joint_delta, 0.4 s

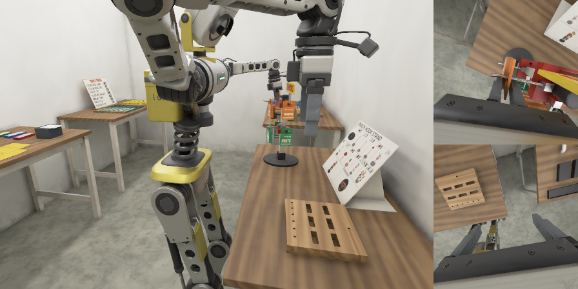R joints -11 123 24 116 123 -85 34, 348 -320 1162, 0 0 -100, 0 -100 0, 110. L joints 78 100 -75 69 94 -83 -16, 295 690 1047, 17 4 -98, 24 -97 0, 15. Torso joints 471. Base. Camera 286 -832 1277, -22 93 -31, 97 22 -1

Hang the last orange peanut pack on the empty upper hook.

L496510497542502507532498 B500500500
